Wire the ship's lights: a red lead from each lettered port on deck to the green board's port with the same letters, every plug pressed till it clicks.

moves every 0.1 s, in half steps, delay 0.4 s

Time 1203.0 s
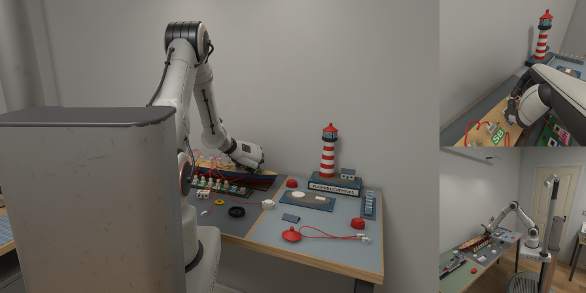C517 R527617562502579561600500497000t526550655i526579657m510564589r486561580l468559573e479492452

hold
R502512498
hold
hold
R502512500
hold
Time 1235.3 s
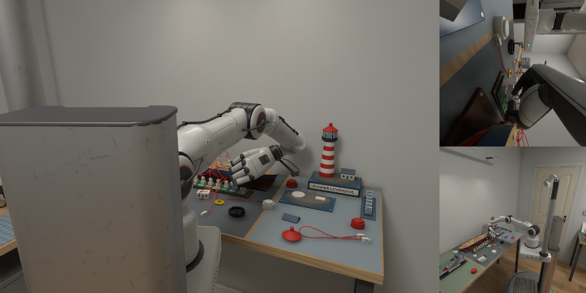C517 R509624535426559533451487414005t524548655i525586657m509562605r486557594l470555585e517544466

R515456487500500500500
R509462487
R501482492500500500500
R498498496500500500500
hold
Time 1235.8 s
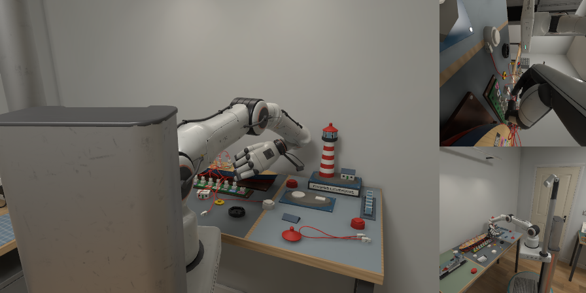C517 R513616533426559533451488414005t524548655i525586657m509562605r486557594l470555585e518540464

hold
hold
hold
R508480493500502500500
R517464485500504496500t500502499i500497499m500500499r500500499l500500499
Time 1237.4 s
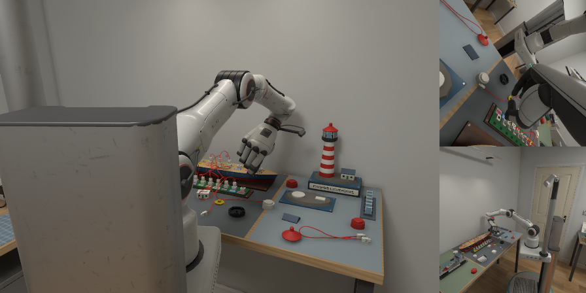C517 R526609519465594501463488408003t524549655i525585657m509561605r486557594l470555585e509522464

R505538486491494489500
R502520494496498496500
R500506496
hold
hold
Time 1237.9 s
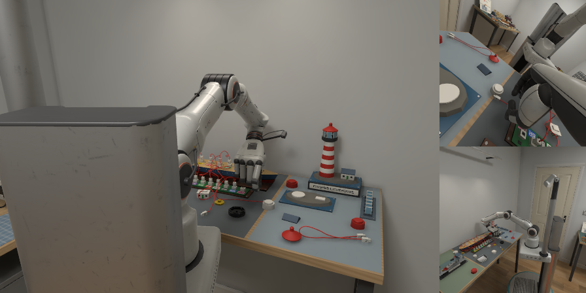C517 R530623511500598478473479406003t524549655i525585657m509561605r486557594l470555585e499524470

R500514496
R499530492
R499534490
R499526492
R502516494
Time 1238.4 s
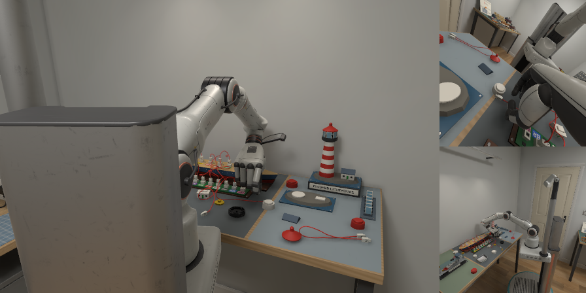C517 R530625510501597477474478406003t524549655i525585657m509561605r486557594l470555585e499526471

R502510496
hold
Rt500499500
hold
hold
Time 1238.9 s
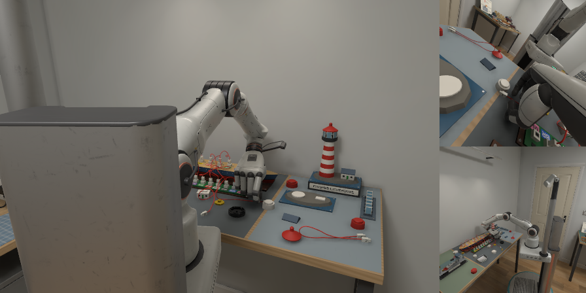C517 R531632509501597477474478406003t524549655i525585657m509561605r486557594l470555585e499529471

R500500498t500504501i501495500
hold
Rt500504500i500494499
Rt500503500i500495500
Rt500503500i500495500
Rt500503500i501495500
Rt500504500
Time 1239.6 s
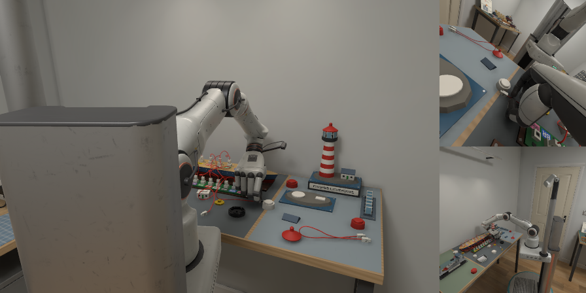C517 R531633509501597477474478406000t524553655i526581657m509561605r486557594l470555585e499529471

Rt500504500i501495499
Rt500504500i500495499
Rt500505500
Rt501504498i501496497r500500499
Rt502513493i503487492m500500496r500500496l500500497
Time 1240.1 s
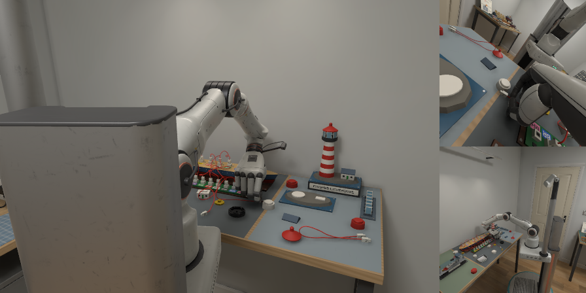C517 R531633509501597477474478406000t524557655i527575657m509561605r486557594l470555585e499529471

Rt503520488i504479486m500499495l500500496
Rt503523486i504477484m500500495r500500496l501501496
Rm500500495r500500496l501501496
R500496498502500500500m500500495r500500496
R498494498508498497500m500500496r500501496l500501497
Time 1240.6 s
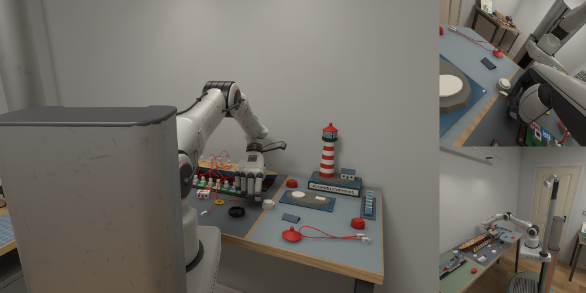C517 R531633509501597477474478406000t526559655i529574658m509562603r486557592l470556583e499529471

R494490500516498497500m500500496r500501496l500501497
R490488503524496496500m500500496r500501496l500501497
R488488503528496496500m500500496r499501496l500501497
R486490503532496496500m500501497l500501497
R488492503532496496500m500502498r499502498l500501498
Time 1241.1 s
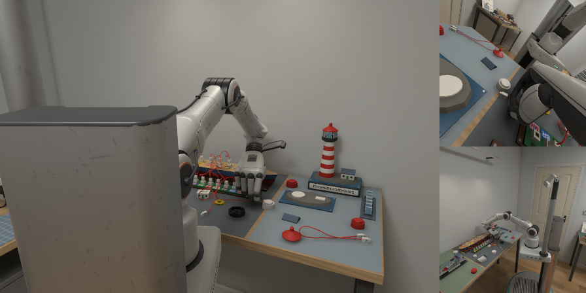C517 R531633509502598481474482405000t524559655i526574658m509561595r486557585l470557577e499527471

R488494503532496498500m500502498r500502498
R488494503530494498500
R490494501530494496500r500502499
R490496501528496496500
R492500503522496498500
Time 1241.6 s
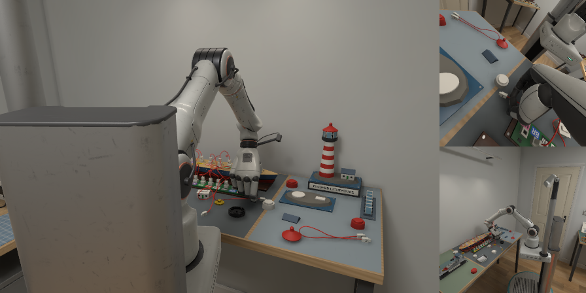C517 R528631512507599508477510403000t524559655i526574658m509563590r486559581l469559573e494507462

R494500502516498499500
R498498500508498499500
hold
hold
hold
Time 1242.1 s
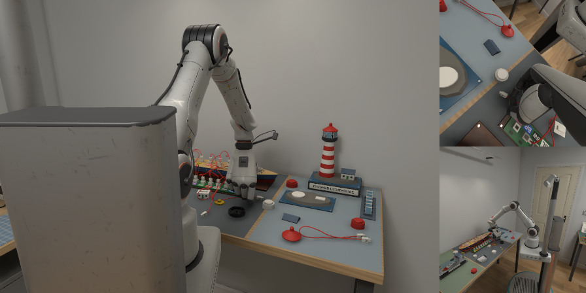C517 R525631514510594533482534408000t524559655i526574658m509564589r486561580l469559572e490494451

hold
hold
R500486494500502500500
R499474488498502502500
R501462482492504503500
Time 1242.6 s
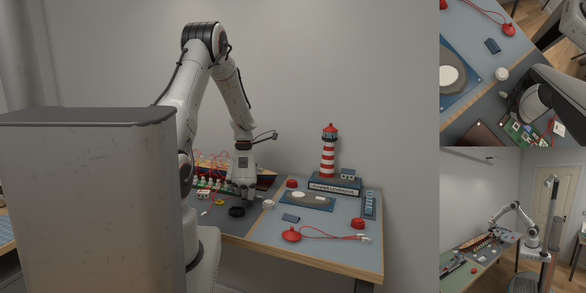C517 R525631515510593535483536408000t524559655i526574658m509564589r486561580l469559572e490492450

R502456476484508505500
R504462468476512506500
R503476458471516508500
R502486454471518508500
R503492456471516508500
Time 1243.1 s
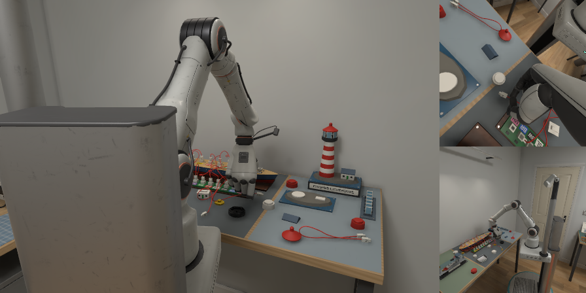C517 R525624512510595531480532407000t524559655i526574658m509564589r486561580l469559572e489490448

R503498456469516508500
R505502456469516508500
R506508453469516508500
R506514451471516508500
R508524445473516508500
